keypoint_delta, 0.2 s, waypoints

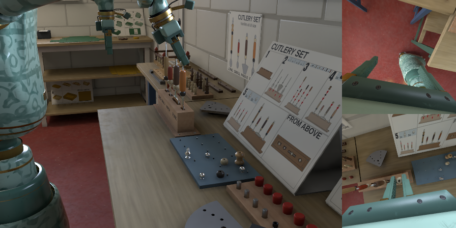R 34 181 1002, 44 89 11, 24 0 -97, 17. L -260 212 1430, 0 100 0, 24 0 -97, 110. Base. Camera 402, 0 33 94, 100 1 0

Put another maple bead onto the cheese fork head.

R500506500505499484497499517 B500500500
